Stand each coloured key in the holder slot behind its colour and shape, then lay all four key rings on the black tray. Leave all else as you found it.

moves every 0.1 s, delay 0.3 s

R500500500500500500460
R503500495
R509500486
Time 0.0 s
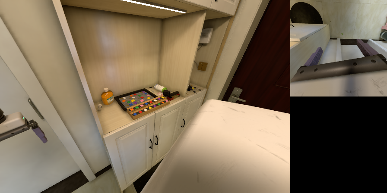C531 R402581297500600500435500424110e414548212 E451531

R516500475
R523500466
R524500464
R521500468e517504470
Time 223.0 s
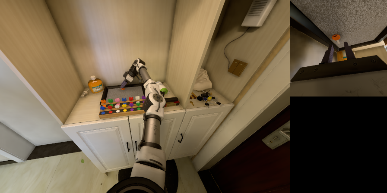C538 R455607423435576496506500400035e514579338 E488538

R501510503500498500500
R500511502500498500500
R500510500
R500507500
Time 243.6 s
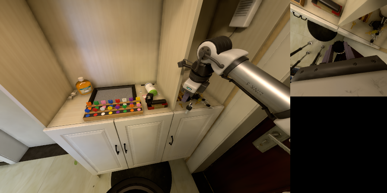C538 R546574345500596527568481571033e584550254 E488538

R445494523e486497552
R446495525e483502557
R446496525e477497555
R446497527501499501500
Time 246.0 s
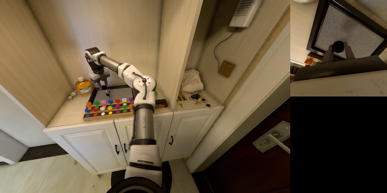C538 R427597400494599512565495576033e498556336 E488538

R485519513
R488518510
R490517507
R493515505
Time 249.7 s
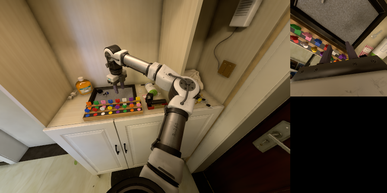C538 R467589379495599511550493586043e545552321 E488538

R553499472499495499500
R553500472499496499500
R554501472499496499500
R554502473498496499500e532505455
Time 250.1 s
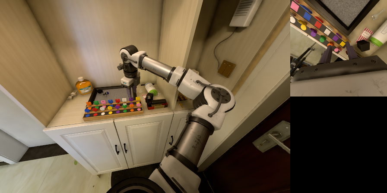C538 R489588367496599509544494589043e563554307 E488538

R555503475498496499500e529499450
R555503476499496499500e525502451
R555504477499496499500e522502449
R555506478499495499500e517500450
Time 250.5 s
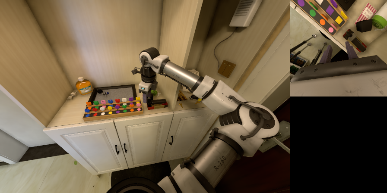C538 R511589356497600508539494592043e577555288 E488538

R556506481499495499500e514504454
R557507484499495499500e510502457
R558508489499496499500e506498462
R559507494499496499500e504501471
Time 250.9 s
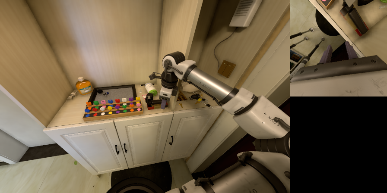C538 R534591347497600507533494594043e585557268 E488538

R558508501499495499500
R557509509499495498500
R552510521500495498500
R546509532500494498500
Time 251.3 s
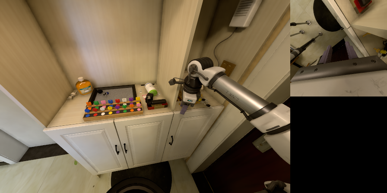C538 R558594343498600506527495596043e587559256 E488538

R538509542500494499500
R532509549499495498500
R526509553500495498500
R521508556500495498500
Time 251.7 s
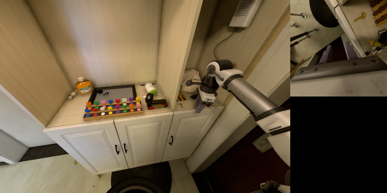C538 R579598353498600505519495598043e587562264 E488538

R517507556500495498500
R513506554500495498500
R510506548501495498500
R507505541501495498500
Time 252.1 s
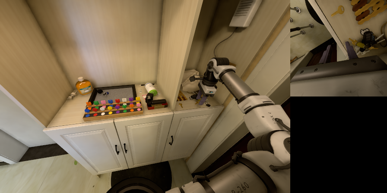C538 R589601374499600504512497599043e580563287 E488538

R506503533500496498500
R503501525500497498500
R501501516501498499500
R499500508501499499500
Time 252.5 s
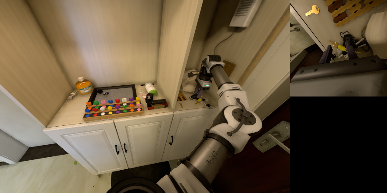C538 R594604391500600503505497600043e567564306 E488538

hold
hold
hold
hold
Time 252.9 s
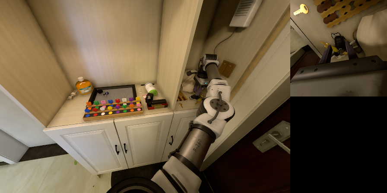C538 R594604397501600503502497600043e562564312 E488538

R500500500500500499497
R500500500500500498500
R500500500499500495500
R499501500498500493500
